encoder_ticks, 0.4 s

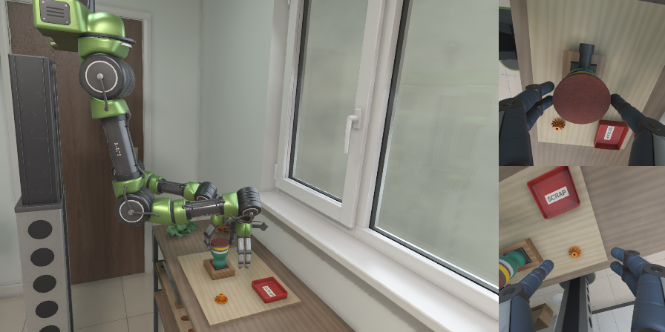R joints 21 4 95 40 -100 93, 484 -302 975, 0 0 -100, -29 -96 0, 84, tips 0 -51 145, 12 50 147, -12 50 147. L joints -39 12 76 -29 -58 -131, 501 -66 911, 0 0 -100, 100 1 0, 81, tips 0 50 145, 12 -48 147, -12 -48 147. Torso joints 806. Base. Camera 19 -1214 1526, 45 87 -22, 89 -45 6
2289,2098,3135,2509,905,3106,84,0,-51,145,12,50,147,-12,50,147,1599,2180,2909,1716,1385,560,81,0,50,145,12,-48,147,-12,-48,147,806,0,0,2048

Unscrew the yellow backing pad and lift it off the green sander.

2289,2098,3135,2508,905,3106,84,0,-52,145,12,50,146,-12,50,146,1601,2177,2912,1723,1391,549,76,0,45,145,12,-44,147,-12,-44,147,806,0,0,2048
